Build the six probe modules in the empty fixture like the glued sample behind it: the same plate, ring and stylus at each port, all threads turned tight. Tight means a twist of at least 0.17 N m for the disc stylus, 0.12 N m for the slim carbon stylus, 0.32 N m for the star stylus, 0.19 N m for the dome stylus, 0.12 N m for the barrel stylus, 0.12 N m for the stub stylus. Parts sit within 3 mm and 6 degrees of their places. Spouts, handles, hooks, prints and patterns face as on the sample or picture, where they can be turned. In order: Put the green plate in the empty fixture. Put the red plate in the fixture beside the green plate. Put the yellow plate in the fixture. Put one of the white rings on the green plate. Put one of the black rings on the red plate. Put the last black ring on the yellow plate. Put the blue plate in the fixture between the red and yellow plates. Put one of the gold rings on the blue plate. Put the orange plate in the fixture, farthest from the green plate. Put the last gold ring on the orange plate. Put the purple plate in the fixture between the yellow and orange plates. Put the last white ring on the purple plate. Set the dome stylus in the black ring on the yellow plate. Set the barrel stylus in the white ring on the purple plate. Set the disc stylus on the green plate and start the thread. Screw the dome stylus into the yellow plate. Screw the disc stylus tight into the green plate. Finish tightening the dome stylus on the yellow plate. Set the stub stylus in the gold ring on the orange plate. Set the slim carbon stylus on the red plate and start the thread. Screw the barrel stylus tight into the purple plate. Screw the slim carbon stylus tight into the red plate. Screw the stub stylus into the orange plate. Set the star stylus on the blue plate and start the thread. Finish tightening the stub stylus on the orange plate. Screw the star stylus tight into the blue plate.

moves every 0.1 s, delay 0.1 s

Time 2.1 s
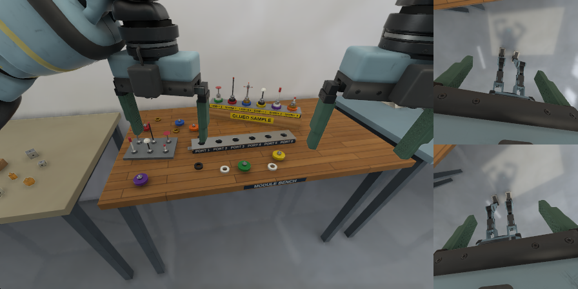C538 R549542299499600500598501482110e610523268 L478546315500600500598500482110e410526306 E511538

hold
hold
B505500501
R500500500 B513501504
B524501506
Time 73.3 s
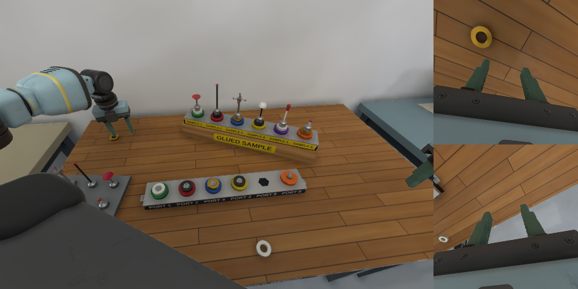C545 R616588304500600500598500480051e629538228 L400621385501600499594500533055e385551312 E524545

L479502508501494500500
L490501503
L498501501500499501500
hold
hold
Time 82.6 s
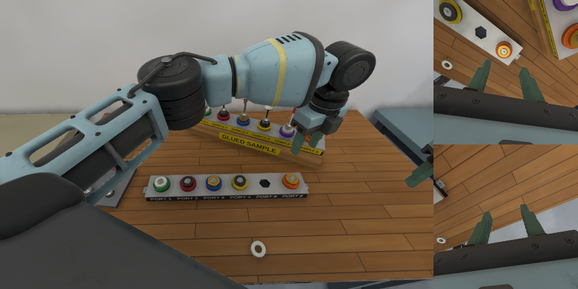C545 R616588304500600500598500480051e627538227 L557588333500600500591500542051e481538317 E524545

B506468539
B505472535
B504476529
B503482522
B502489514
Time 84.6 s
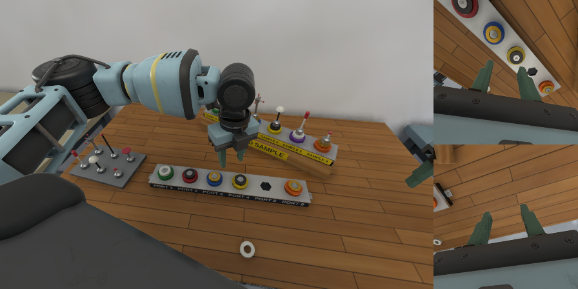C545 R616588304500600500598500480051e629538228 L505597328501600500591499542043e431542329 E524545

L446510495500500501500e447504488
L447509495e448505484
L446510495e446505479
L446510495e448504475
L446510495
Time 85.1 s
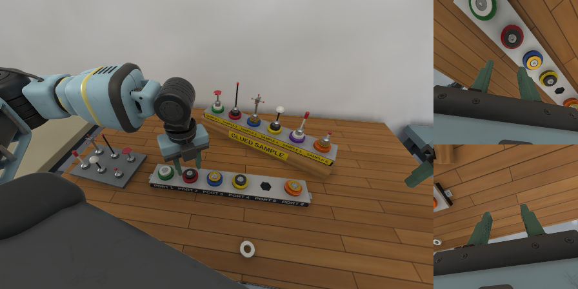C545 R616589305500600500598500480051e629538228 L476603325500600500591500541043e402545322 E524545

L447509495500500500500
L447508495
L447509495
L447510495
L447510495
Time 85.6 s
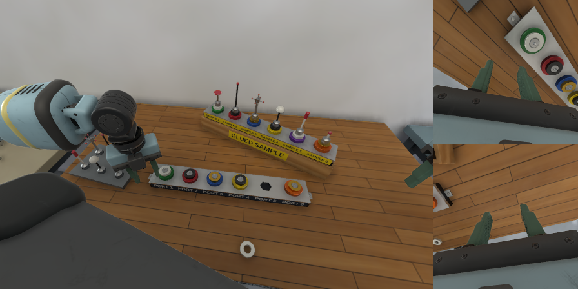C545 R616588304500600500598500480051e629538228 L446607322501600500591499541043e375547302 E524545

L447509494
L447509493
L448509490e477500447
L449509486e483500446
L450509484501500500500e486497443
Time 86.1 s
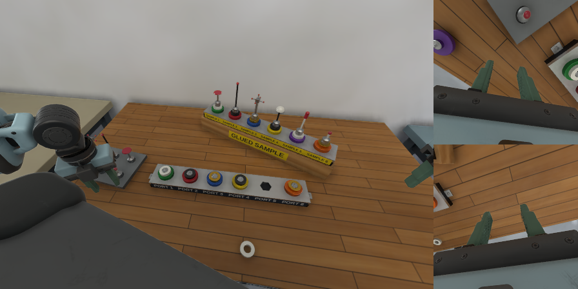C545 R616588305500600500598500480051e629538228 L417613317501600500591500541043e358547273 E524545

L450509483e492495447
L452508483e496496451
L456508484
L467506488
L479504493
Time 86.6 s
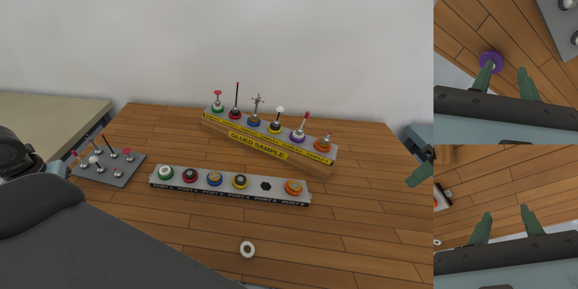C545 R616588304500600500598500480051e629538228 L391617308501600500591499541043e354544244 E524545

L490502497
hold
L500500500
hold
L500500499
L501500494
L502503490
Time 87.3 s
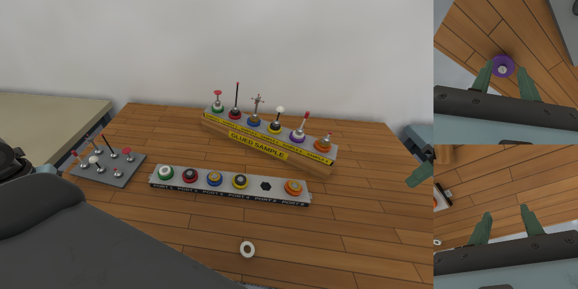C545 R616588304500600500598500480051e629538228 L387618306500600500591500541043e354543240 E524545

L502511490
L501518493e500503500
L501516497e500504503
L500511500e500502504
L500506500
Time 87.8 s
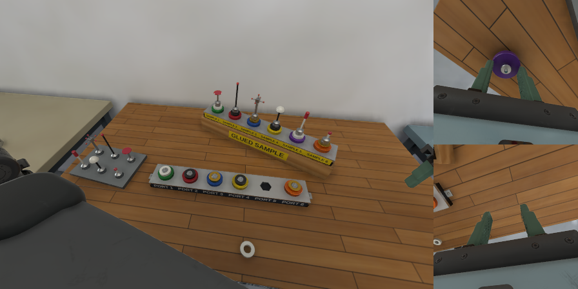C545 R616588304500600500598500480051e629538228 L388625302500600500591500541043e354543238 E524545

hold
L500501500500500500460
L500501500500500500460
L500501500500500500460
L500501500500500500471
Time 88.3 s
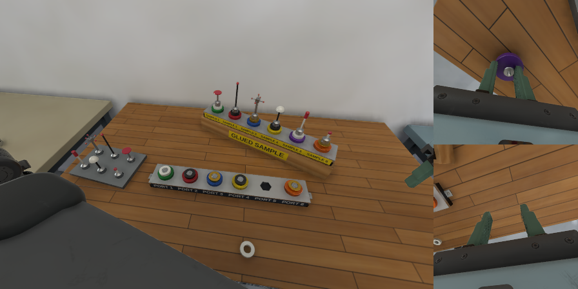C545 R616588304500600500598500480051e629538228 L388625302500600500591500541022e354543239 E524545

hold
hold
L500499500
L500492500
L502483501
L510473505
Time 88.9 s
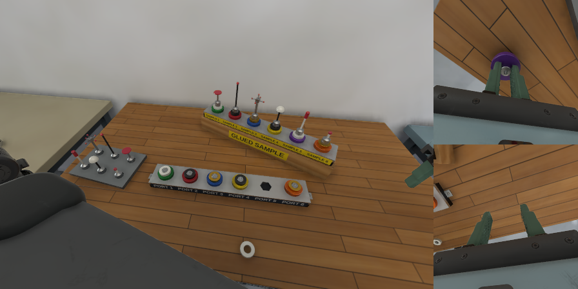C545 R616588304500600500598500480051e629538228 L388623302500600500591500541017e354543238 E524545

L521467509e499503512
L534476516e498506531
L544488521e501506551
L549495524e504506560
L550496523
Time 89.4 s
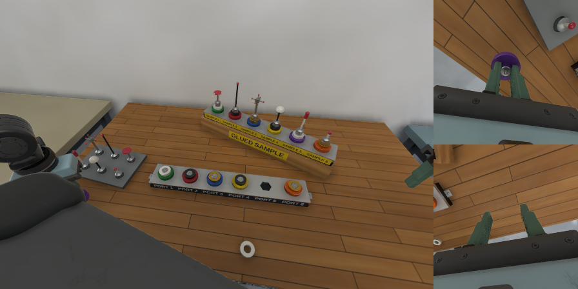C545 R616588304500600500598500480051e629538228 L405611310500600500591500541017e354544251 E524545

L551496522
L551497520
L552497516
L554496511
L555496506500500500500
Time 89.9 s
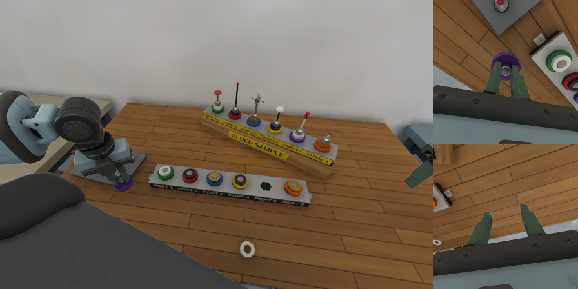C545 R616588304500600500598500480051e629538228 L433609321500600500591500541017e363547284 E524545

L554497503e539500550
L555496503
L555495503
L555497502
L555497502
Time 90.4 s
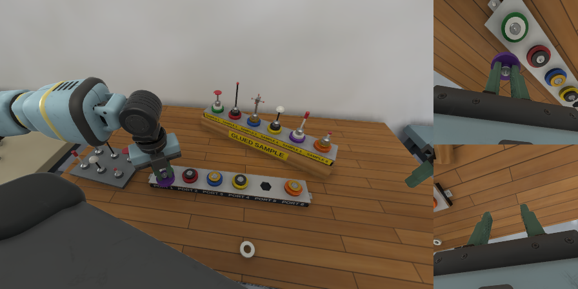C545 R616588304500600500598500480051e629538228 L464607323499600500591500542017e385547312 E524545

L555496502e551498528
L555496502e553497524
L554496503e553498519
L554497502499500500500e554500515
L555495502e554498510
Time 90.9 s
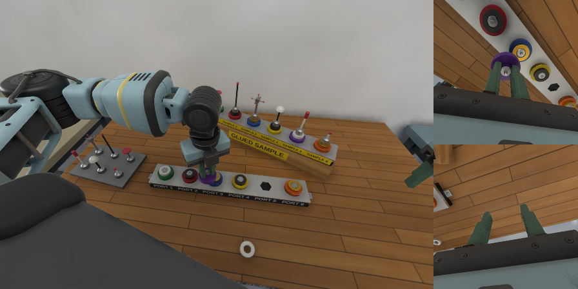C545 R616588304500600500598500480051e629538228 L494606325499600500591501542017e415547327 E524545

L555497502e554499506
L555496503e553499502
L555497503e553500498
L553499503e550500495
L547503502e545502492
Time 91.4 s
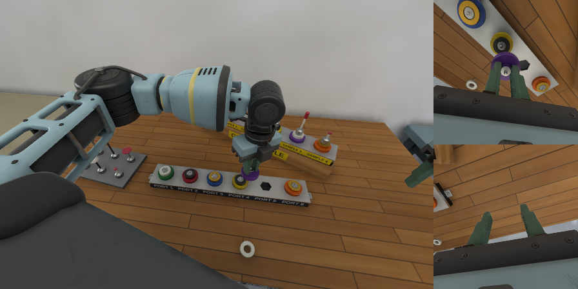C545 R616588305500600500598500480051e629538228 L525604326499600500591501542017e446547329 E524545

L532509501e530505493
L516511501
L504510501500500499500
hold
hold
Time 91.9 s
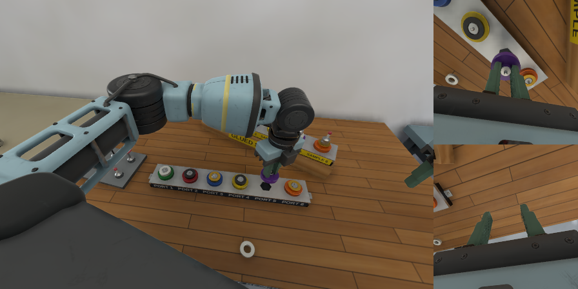C545 R616589304500600500598500480051e629538228 L537608327500600500591500542017e461549326 E524545

L500500500
L500501500
L500508500
L500517500
L500522499
L500522499
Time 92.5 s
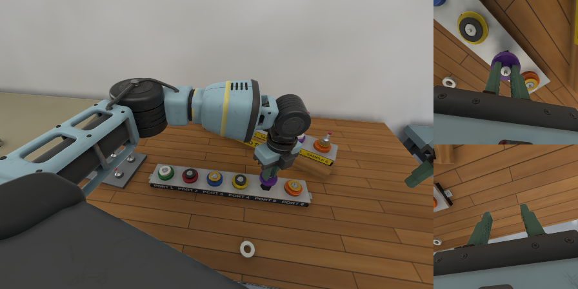C545 R616589304500600500598500480051e629538228 L537613327500600500591500542017e460551326 E524545

L500518500
L501512500500502500500
L500505500500509500500
L499505499500518500500
L500505500500522500500e499499501
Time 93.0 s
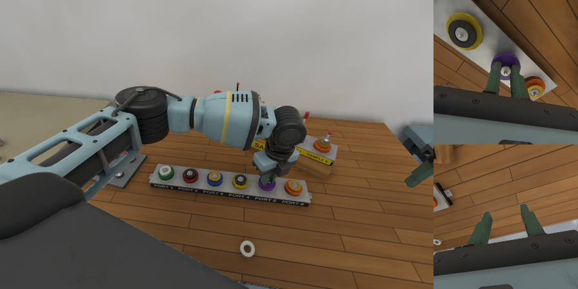C545 R616589305500600500598500480051e629538228 L537619327500600501594500533017e461555326 E524545

L500505500500523500500e500499501
L499505500499523500500e499501500
L499505499499523500500e500501500
L499505499499523500500e500501500
L499505499500523500500
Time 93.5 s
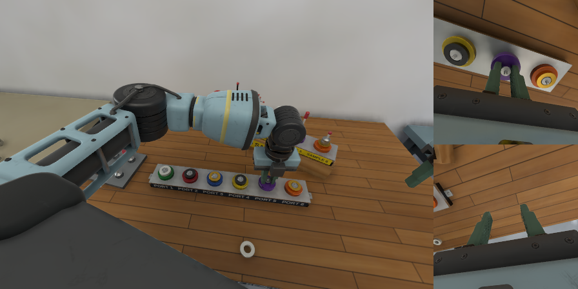C545 R616588304500600500598500480051e629538228 L537619327500600500600500491017e461554326 E524545

L500500501500523500500
L500500500500524500500
L500500500500525500500
L499500500500524500500
L499501500500513500500
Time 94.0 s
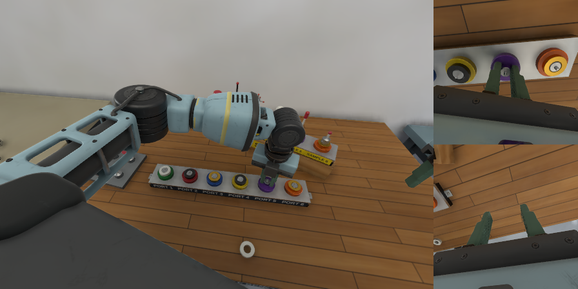C545 R616588304500600500598500480051e628538228 L537620327500600500588500452017e461554326 E524545

L499502500500501500500
L499503499
hold
L499500500500499501500
hold
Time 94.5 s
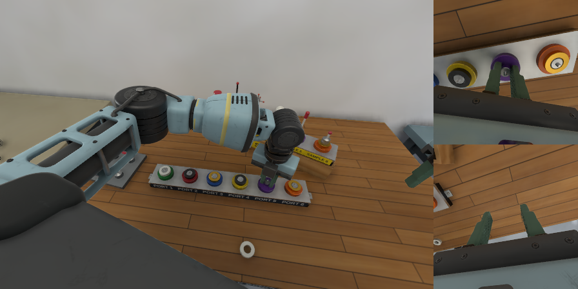C545 R616588304500600500598500480051e629538228 L537621327501600500585500448017e461555326 E524545

L499500500500499500517
L499501499
L499502499
hold
L500500500
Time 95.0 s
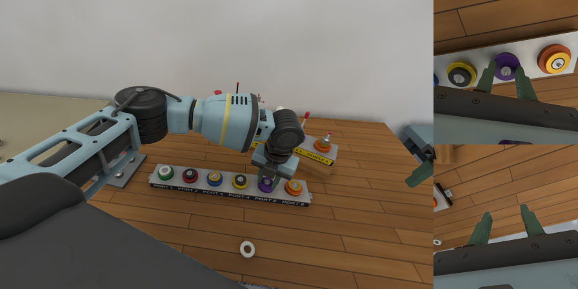C545 R616588304500600500598500480051e629538228 L537621327501600500586500449034e461555326 E524545

L500495500
L499487499500500500521e500490501
L497477494e497484502
L494473486
L488486473
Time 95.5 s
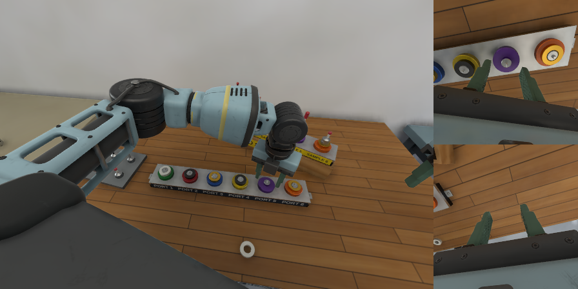C545 R616588304500600500598500480051e629538228 L536614325500600501586500449055e460551326 E524545

L483501462
L480510457499500501500
L480513458e493505501
L481514458e496505501
L481514458e499507500
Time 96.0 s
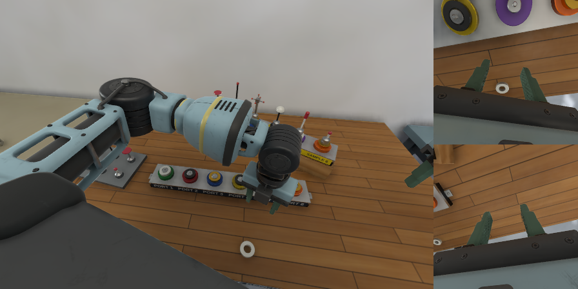C545 R616588304500600500598500480051e629538228 L527616304500600500586500449055e455552328 E524545

L482513461
L485511465
L489509474
L493505484
L496502493
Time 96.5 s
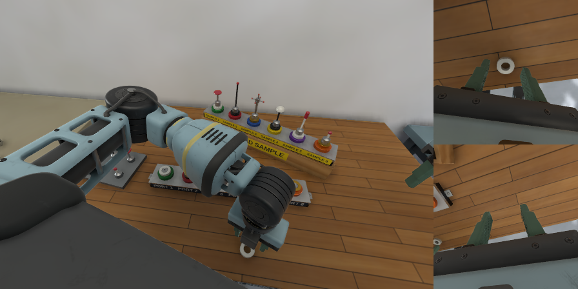C545 R616588304500600500598500480051e629538228 L519621285500600500586500449055e455556327 E524545

hold
L500501500
hold
hold
hold
L500504499
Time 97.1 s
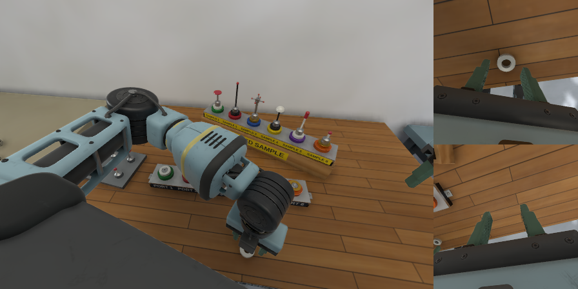C545 R616588304500600500598500480051e629538228 L518622284500600500586500449055e455557327 E524545

L500509498
L500515497
L501517497
L500515498
L500510500
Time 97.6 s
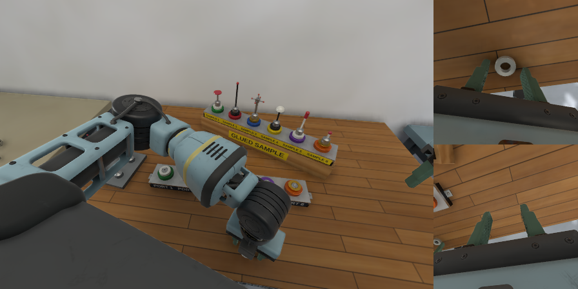C545 R616588304500600500598500480051e629538228 L518629283500600500586500449055e456560326 E524545

hold
L500501500
L500500500501500500460
L500500500501500500460
L500500500500500500460
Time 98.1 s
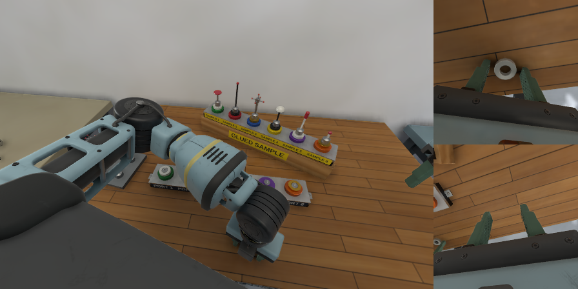C545 R616588304500600500598500480051e629538228 L518630283500600500586500449047e456562326 E524545

L500500500500500500461
L500499500
L500494500
L500486501
L503476507e498483503
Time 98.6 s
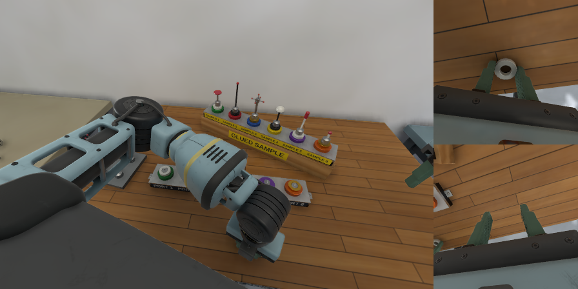C545 R616588304500600500598500480051e629538228 L518629283500600501586500449036e456561326 E524545

L507470516e497478504
L512474528e496481503
L516481537e496486502
L519484543e499489501
L519488544e501492501
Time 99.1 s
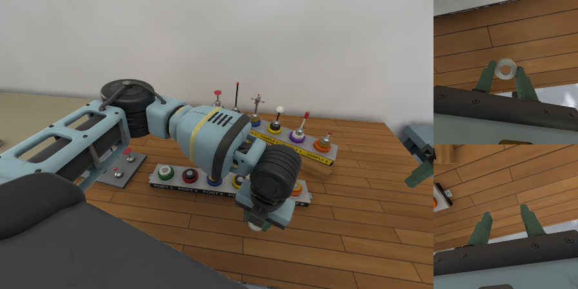C545 R616588305500600500598500480051e629538228 L524616297500600500586500449036e455552328 E524545

L520488544e504493500
L520488543e507493498
L518489540e509494498
L516491536e510495498
L512494526500500500500e509497498
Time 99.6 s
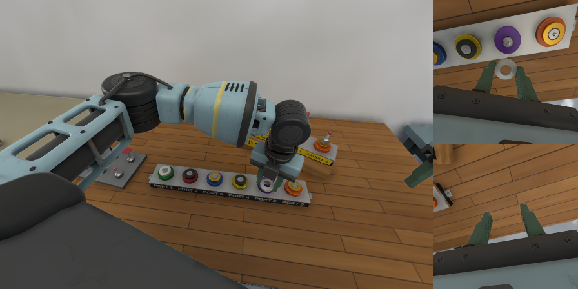C545 R616588304500600500598500480051e629538228 L534609320500600500586500449036e458548327 E524545

L508494517
L503498508
hold
hold
L500506500
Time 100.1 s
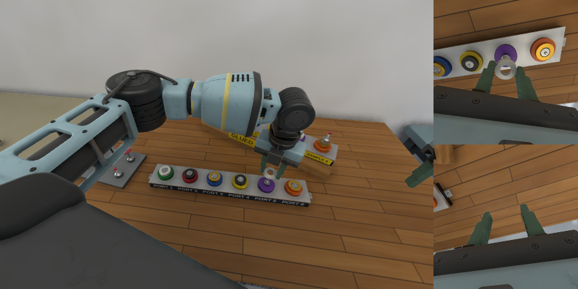C545 R616588304500600500598500480051e629538228 L537608326500600500586500449036e461547326 E524545

L500513500
L501520500
L501522500
L500519500
L500513500500500499500
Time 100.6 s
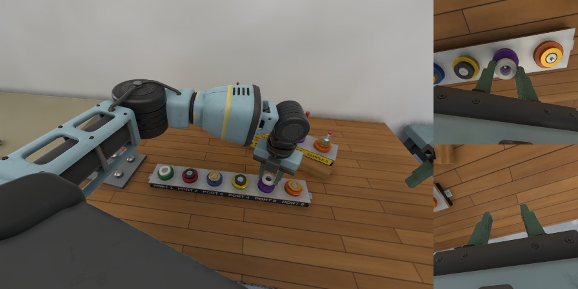C545 R616588304500600500598500480051e629538228 L537616326499600500586501449036e461552326 E524545

L500509500
L500508500500500500515
L500505500
hold
L500500500
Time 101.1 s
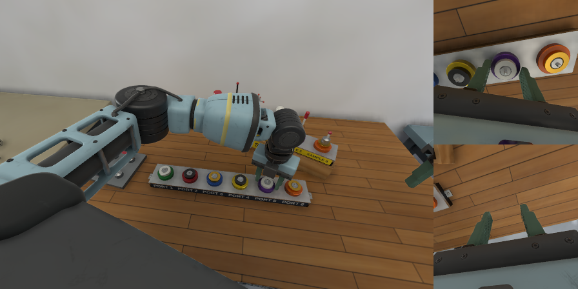C545 R616588304500600500598500480051e629538228 L537620326500600500586500449051e461555326 E524545

L500498500
L500492500
L498484501
L488475502e487483505
L475471503
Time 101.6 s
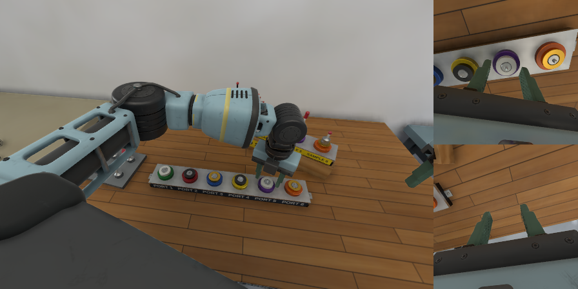C545 R616588304500600500598500480051e628538228 L536616327500600500586500449051e460553326 E524545

L460479506
L450491507500500500491
L446498508
L446499508e447496500
L446500508e447495496
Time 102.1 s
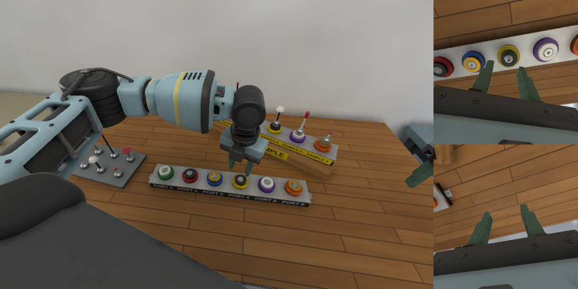C545 R616588304500600500598500480051e629538228 L512608330500600501586500449042e438548330 E524545

L446499508e447497492
L446500508e448499489
L447500508e450499486
L447499508e451499482
L447498508e452499478
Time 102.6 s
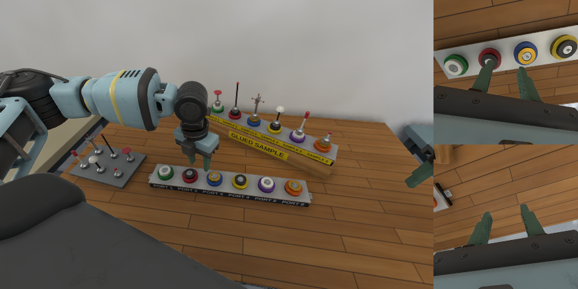C545 R616588304500600500598500480051e629538228 L482608334500600500586500449042e409546325 E524545

L447499508e454499475
L447500508
L447499508
L446499508
L447499508
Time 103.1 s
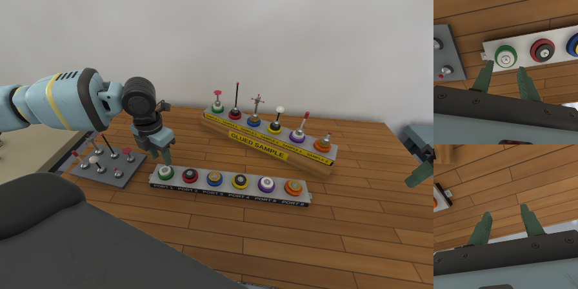C545 R616589304500600500598500480051e629538228 L452607339500600500586500449042e384546310 E524545

L446500508
L447500508
L447499508501500500500
L447499508
L447499508
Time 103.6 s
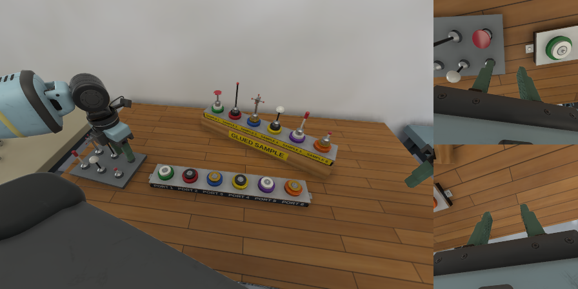C545 R616588304500600500598500480051e629538228 L423607343501600500586500449042e367547292 E524545

L449499508
L453499508
L465500506
L477500503
L490500501e497503496
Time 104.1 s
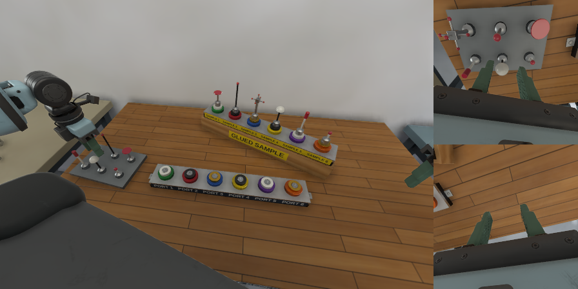C545 R616588304500600500598500480051e629538228 L399607346500600500586500449042e361546280 E524545

hold
hold
L500499501
L500501499
L499503495
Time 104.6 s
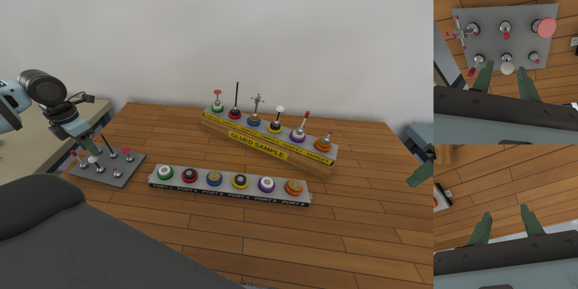C545 R616588304500600500598500480051e629538228 L397606346500600500586500449042e360546278 E524545

L498507490
L499517492
L500524496
L500522499
L500515500
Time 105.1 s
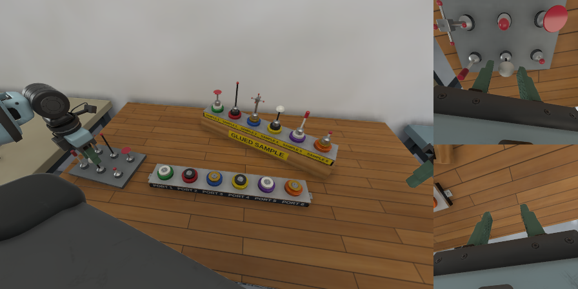C545 R616588304500600500598500480051e629538228 L396614343500600500586500449042e359546276 E524545

hold
L500501500
L500500500
L500500500500500500482
hold
hold
